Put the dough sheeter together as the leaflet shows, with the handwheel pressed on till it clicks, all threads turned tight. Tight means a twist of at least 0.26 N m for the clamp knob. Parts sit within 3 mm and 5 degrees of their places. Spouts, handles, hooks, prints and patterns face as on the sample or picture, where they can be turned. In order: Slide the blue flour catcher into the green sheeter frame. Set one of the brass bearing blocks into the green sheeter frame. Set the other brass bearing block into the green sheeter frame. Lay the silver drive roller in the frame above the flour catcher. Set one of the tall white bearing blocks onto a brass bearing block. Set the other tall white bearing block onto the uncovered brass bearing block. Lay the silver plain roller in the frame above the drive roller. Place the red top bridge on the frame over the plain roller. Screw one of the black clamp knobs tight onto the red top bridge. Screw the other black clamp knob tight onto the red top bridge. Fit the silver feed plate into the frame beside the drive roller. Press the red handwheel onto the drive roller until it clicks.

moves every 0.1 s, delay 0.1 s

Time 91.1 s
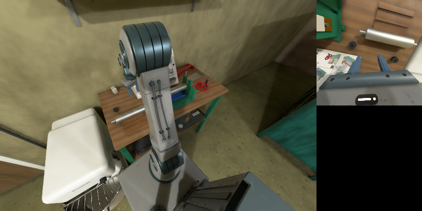C550 R456631382501600499433500426050e490532312 E462550

R447508540501496500500
R447507539501496500500
R447508540501496501500
R448510539500496501500
R450512539
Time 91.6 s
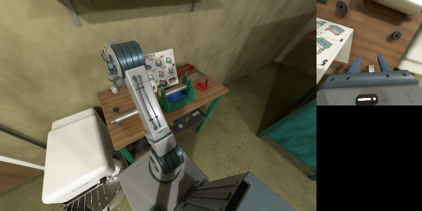C550 R426635403500600499439500421050e472549333 E462550

R455514534501499500500
R463515528
R477516518
R489518510
R497515504
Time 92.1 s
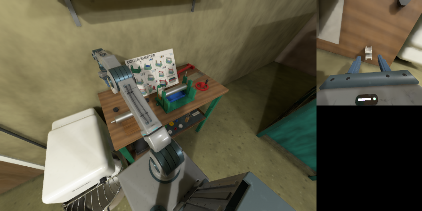C550 R405642419501600499441500420050e457577348 E462550

R500511501
hold
R501501500
hold
hold
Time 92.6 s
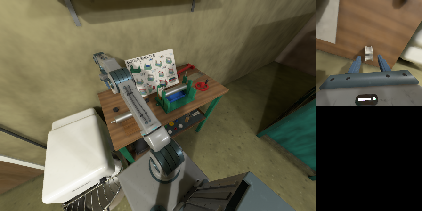C550 R404647420500600500440500420050e456579350 E462550

hold
R500501500500501500500
R500502500500502500500
R500506501500504500500
R501511501500505501500
R501518500
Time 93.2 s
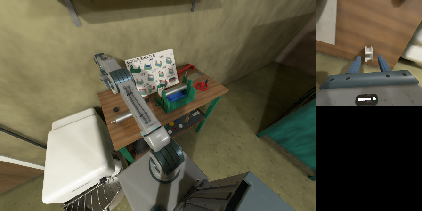C550 R404649420500600500437500422050e456580350 E462550

R501521500500501500500
R500518500
R500512500
R500505499
R500502500
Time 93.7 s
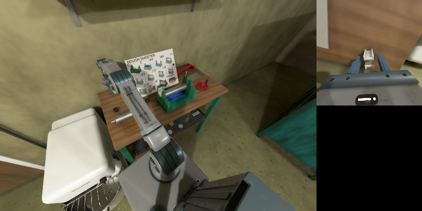C550 R404658420500600499436499423050e456582350 E462550

hold
hold
R500499500500500500460
R500499500500500500460
R500500500500500500465
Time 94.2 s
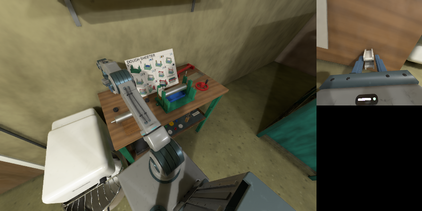C550 R404658420500600500436500423025e455582351 E462550

R500500500
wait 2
R502492499
R505484496
R516475489
R528471481
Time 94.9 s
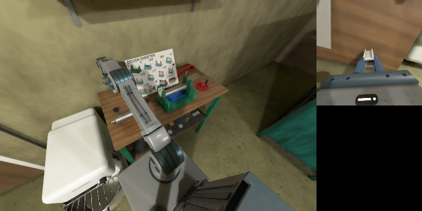C550 R406653419500600500436500423025e456579350 E462550

R540468474500502500500
R547469471499503500500
R551470473499503500500
R553471477499504499500
R556472482499505499500
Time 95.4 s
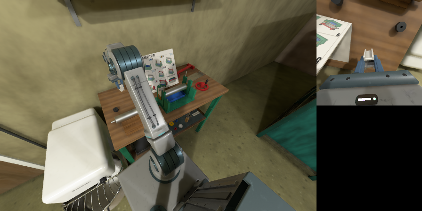C550 R429637405499600500433499426025e471552336 E462550

R557473487499505500500
R560475494500505500500
R561477499500505499500
R561480503499504499500
R562482506499504499500
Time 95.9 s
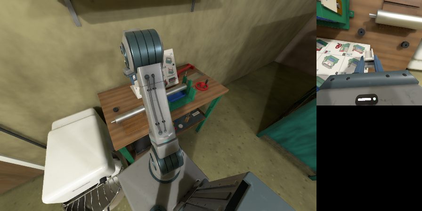C550 R461624401499600500426500433025e488537323 E462550

R563483509500505500500
R562484509500505500500
R563485509500505500500
R563488509500505499500
R564490508500505499500
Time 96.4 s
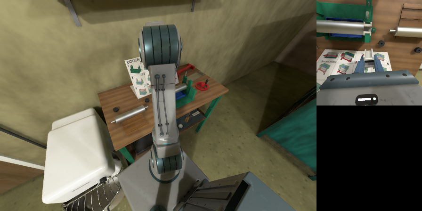C550 R495615405499600499420499439025e499534320 E462550

R564493506500505499500
R564497504500505500500
R564499504500505500500
R564500508500505500500
R562501512500504499500
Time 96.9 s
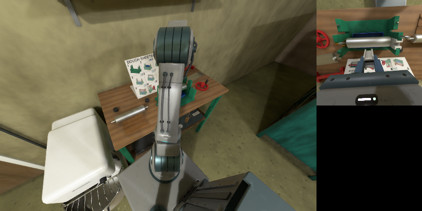C550 R529612408499600500415499447025e509535324 E462550

R556501517500503499500
R547501519500502500500
R534502517
R521504512
R509507506
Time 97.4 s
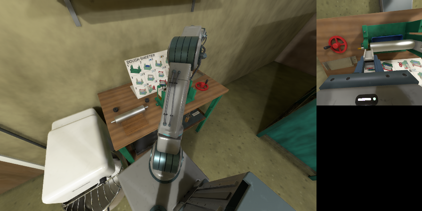C550 R554614417499600499413499450025e519544336 E462550

R503509502
R501508501
R500505500
hold
hold
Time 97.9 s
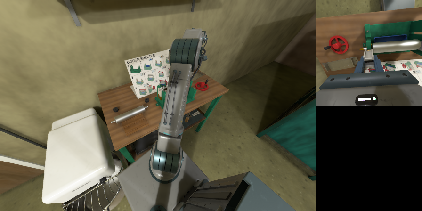C550 R556617418499600499413499450025e521546338 E462550

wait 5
R499501500
R499502501
R499504502
R499505502
R499505501
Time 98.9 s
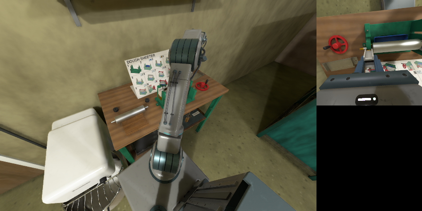C550 R555618418499600500413499450025e521546339 E462550

R499505500
R500505500
R500504501
R500503500
R500501500
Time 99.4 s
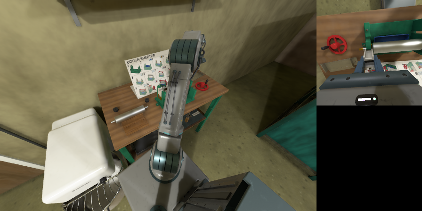C550 R555621419499600499413499450025e521547339 E462550

hold
hold
hold
R500504500
R500510500
R500519500
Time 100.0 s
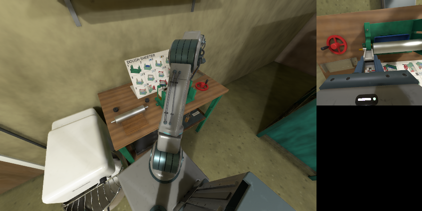C550 R555622419499600500413499450025e521547340 E462550

R500524500
R500524500
R499520500
R499513500
R499506500
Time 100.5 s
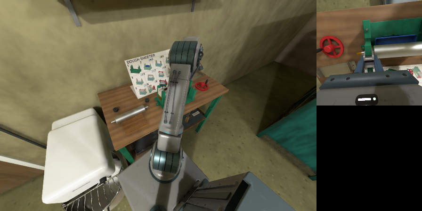C550 R555634418499600499413499451025e521549342 E462550

R500502501
hold
hold
R500500500
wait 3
R500500500500500500513
hold
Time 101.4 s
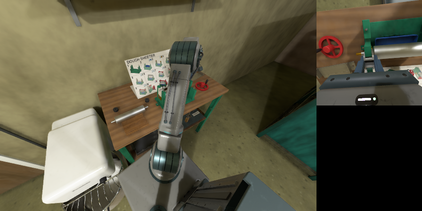C550 R555634419499600500413499451025e521549342 E462550

R500501500
hold
hold
hold
R500492500500500501534
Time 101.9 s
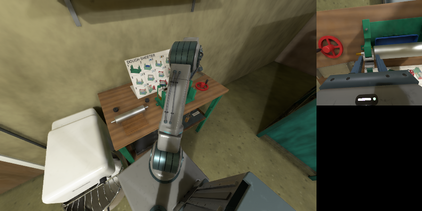C550 R555635419499600500413499451038e521549342 E462550

R499483500
R498477498
R494475494
R484474486500497500500
R472475477500492500500
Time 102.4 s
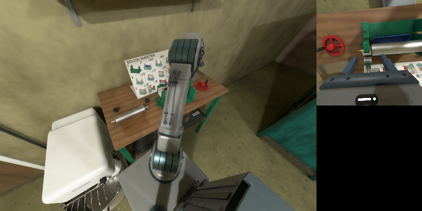C550 R553624417498600500413499450072e521547339 E462550

R461477470500483500500
R454480467500476500500
R451483467500472500500
R450485467499471500500
R449487468499471500500
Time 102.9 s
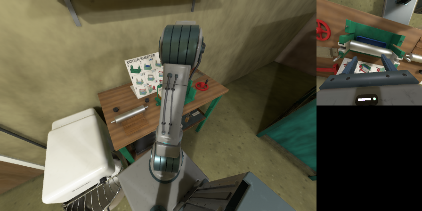C550 R530613401499600500439499421072e512533320 E462550

R449491468500471500500
R449500469500471500500
R449509470499471500500
R450520474499472500500
R451528476500472500500
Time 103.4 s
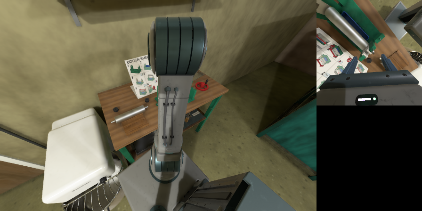C550 R503613384500600499489499401072e506527302 E462550

R452532477500472501500
R453533477500472501500
R454533478500474500500
R454533478500477500500
R459532481500484501500
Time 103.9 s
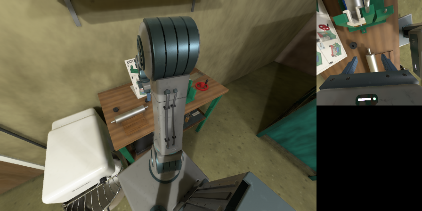C550 R477631372500600499539499408072e502527300 E462550

R467530484500492501500
R480526490
R491522496
R497515499500500500500
R499510500
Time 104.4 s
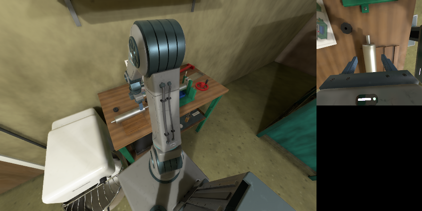C550 R465645366500600499549500413072e497529307 E462550

R500505500
hold
hold
hold
R495501497
R489502493
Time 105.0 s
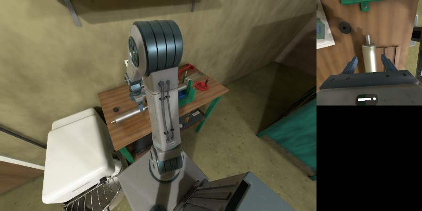C550 R465647366500600499549499413072e497529309 E462550

R481505489
R477508487
R479513487
R482518490500500501500
R485520492
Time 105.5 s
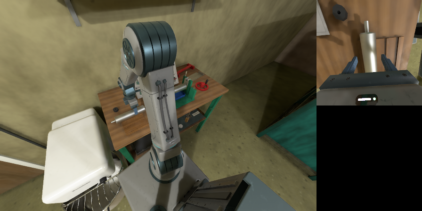C550 R456651360500600499549499413072e493530310 E462550

R488519493
R491514495
R494509497
hold
hold
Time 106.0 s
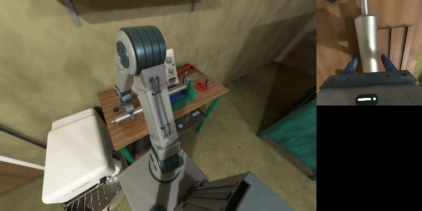C550 R450659357499600499549500413072e488533315 E462550

R500500500
hold
R500500500500500500460
R500500500500500500460
R500500500500500500460
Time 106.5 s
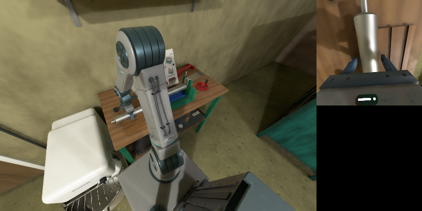C550 R450660357499600499549500413057e488533315 E462550

R500500500500500500490
R500500500500500500490
R500500500500500500490
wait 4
R500491501
R502480502
R508463508
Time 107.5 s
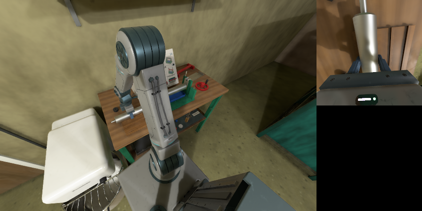C550 R450659356500600499549499413049e488533314 E462550

R517447515
R524440522
R529441527
R532445530
R535449531
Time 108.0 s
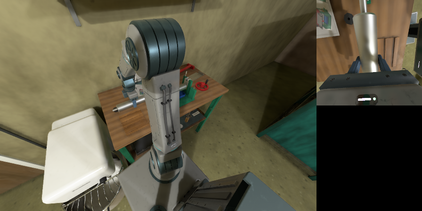C550 R459635365499600499549500413049e497528303 E462550

R541456533
R547465536501500499500
R552473537
R555479536
R557483533
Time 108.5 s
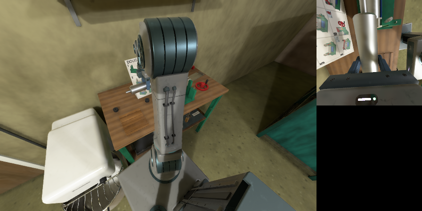C550 R482615383499600499550500413049e502527303 E462550

R558487531
R560492528
R560496523
R554499518
R545501512
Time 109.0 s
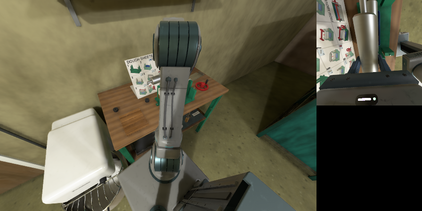C550 R513612399499600499550500413049e509531314 E462550

R531504507
R519507504
R507509501
R501509500
R499506499
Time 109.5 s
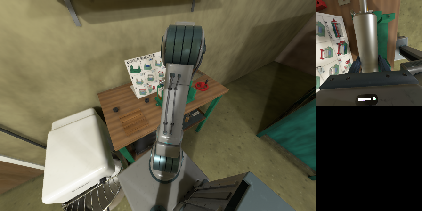C550 R529617404499600500549500413049e513534320 E462550

R500502499
R500499499
hold
hold
hold
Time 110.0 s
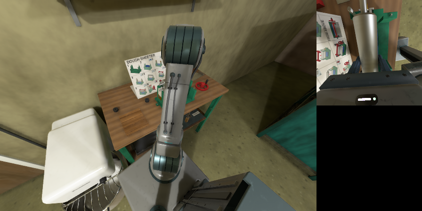C550 R529620404499600500549500413049e514534321 E462550

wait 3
R500495498
hold
R500495499
hold
hold
R500497499
R500498499499500500500
R500501498
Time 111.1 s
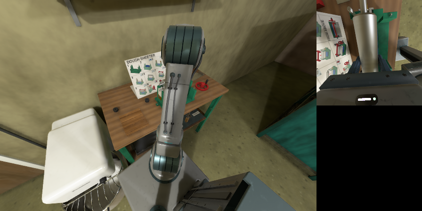C550 R529620403499600500549500413049e514534321 E462550

R500504498
R500506498
R500507499
R500508499
R500508499
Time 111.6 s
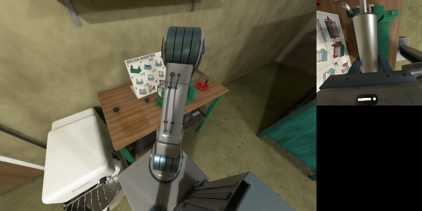C550 R529625403499600499549499413049e514535322 E462550

R500506499
R500506499
R500505499
R500503499
R500501500
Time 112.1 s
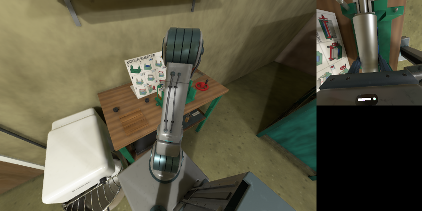C550 R529631403499600499549499413049e514536324 E462550

R500499500
hold
hold
R500501499500500500515
R500500499
